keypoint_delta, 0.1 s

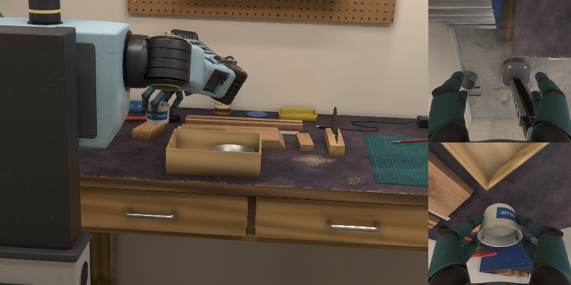R -142 521 1973, -31 91 27, -65 1 -76, 50, tips 19 -33 130, 19 33 131, -19 37 131, -19 -36 131. L -570 308 1771, 0 100 0, 100 0 -8, 112, tips 19 66 131, 19 -66 131, -19 -66 131, -19 66 131. Camera 646, 1 30 95, 100 -3 0

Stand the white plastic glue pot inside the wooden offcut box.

R550490462474500480505499493t500509499i500484496m500483497r500517497 L501500499500499501500499501
